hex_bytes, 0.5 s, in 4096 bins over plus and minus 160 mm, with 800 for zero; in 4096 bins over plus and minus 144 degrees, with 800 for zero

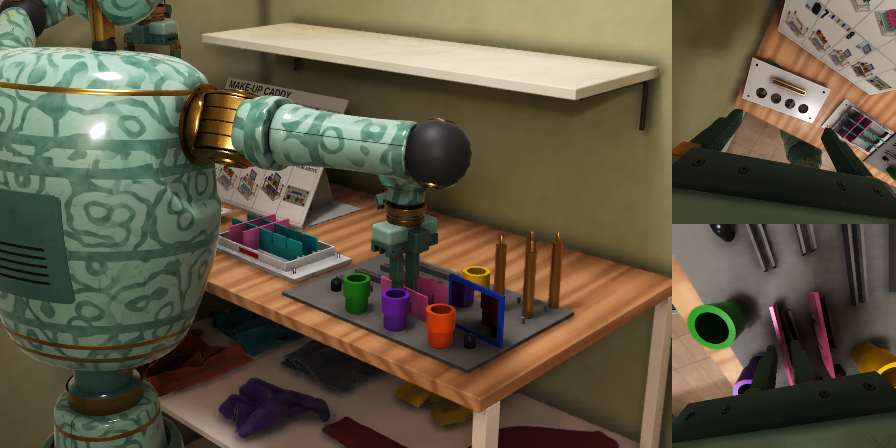R 110 633 1489, -1 100 -1, 79 1 61, 20. L -405 365 2058, 0 100 0, 88 0 -47, 110. Base. Camera 685, 0 33 94, 100 1 0

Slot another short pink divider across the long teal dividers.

7FD80386D7FD805800D0E800800800800800800000800800800
